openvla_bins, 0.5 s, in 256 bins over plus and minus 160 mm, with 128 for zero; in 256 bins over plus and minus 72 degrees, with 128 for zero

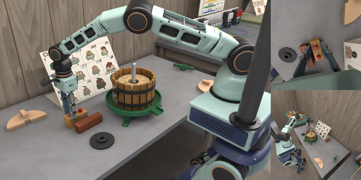R -291 97 1038, -1 87 49, -71 -35 61, 41. Base. Camera 671, 1 -87 -49

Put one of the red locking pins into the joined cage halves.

128 128 128 128 128 128 0 128 128 128
